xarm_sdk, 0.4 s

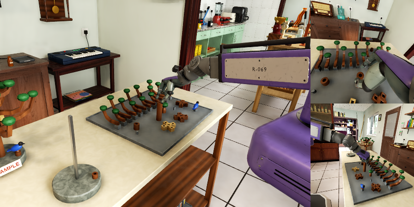R 672 25 117, 9 46 -88, 98 -19 0, 17, tips 15 22 122, 16 73 123, 7 36 87, -9 32 78, -18 32 70. Base. Camera -75 624 531, 72 -55 -42, -59 -81 5
arm.set_servo_cartesian([672.0, 24.9, 117.0, -179.9, -28.0, 79.0])
arm.set_gripper_position(157)
arm.move_thumb(15.4, 22.1, 121.5)
arm.move_index(15.5, 72.7, 123.1)
arm.move_middle(6.6, 36.1, 87.0)
arm.move_ring(-8.7, 31.6, 78.2)
arm.move_little(-18.4, 32.3, 70.1)
base.move(0.0, 0.0, 0.0)

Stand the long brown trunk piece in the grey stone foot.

arm.set_servo_cartesian([670.6, 23.3, 97.5, -180.2, -28.3, 78.7])
arm.move_thumb(15.5, 22.9, 121.0)
arm.move_index(15.5, 73.0, 123.1)
arm.move_middle(6.6, 36.0, 87.1)
arm.move_ring(-8.7, 31.5, 77.7)
arm.move_little(-18.0, 33.0, 70.4)
base.move(0.0, 0.1, 0.0)
